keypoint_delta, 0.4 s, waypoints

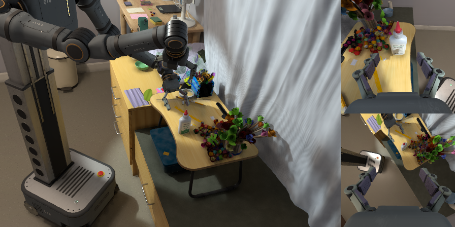R 54 584 958, 7 87 50, 97 7 -25, 106. L 99 944 1226, 35 50 -79, -91 0 -41, 94. Camera 1049, 4 63 78, 100 -6 0

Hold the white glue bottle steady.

R501501499499499500499499500 L531544430513500506488500497
